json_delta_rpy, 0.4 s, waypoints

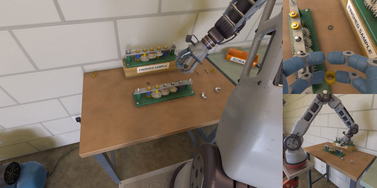R 768 -143 107, 15 60 -78, 97 -26 -1, 2, tips 18 -14 128, 18 4 126, -18 15 130, -18 -15 130. Base. Head -15 47. Camera 300 169 497, 65 -18 -74, -26 -97 0

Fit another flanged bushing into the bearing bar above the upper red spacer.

{"arm": {"position": {"x": -52.0, "y": 92.0, "z": 2.0}, "rotation": {"roll": 22.8, "pitch": -5.6, "yaw": 5.8}, "grip": 0.01, "thumb": {"thumb_x": 0.0, "thumb_y": -0.1, "thumb_z": -0.8}, "index": {"index_x": 0.0, "index_y": -0.7, "index_z": -0.1}, "middle": {"middle_x": 0.0, "middle_y": -10.5, "middle_z": -5.7}, "ring": {"ring_x": 0.0, "ring_y": 10.2, "ring_z": -5.4}}, "base": {"forward": 0.0, "left": 0.1, "turn_left": 0.0}}
